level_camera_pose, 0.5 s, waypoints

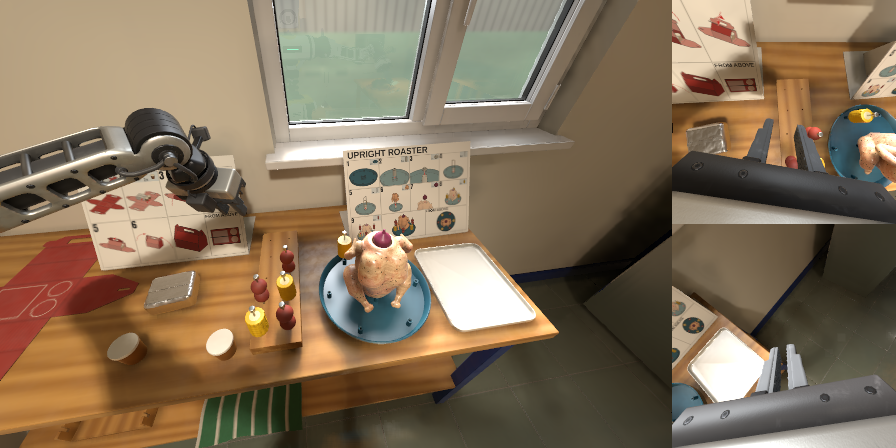R 563 282 212, 33 79 52, 84 0 -54, 10. L -222 305 398, 5 89 45, 99 1 -12, 30. Base. Head 6 41. Camera 557, 0 66 75, 100 0 0
R641571303533579552584500446010 L445576350505589545599501488030 B500500500 E500500

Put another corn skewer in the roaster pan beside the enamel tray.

R641570303 L421569345499587550600500502030
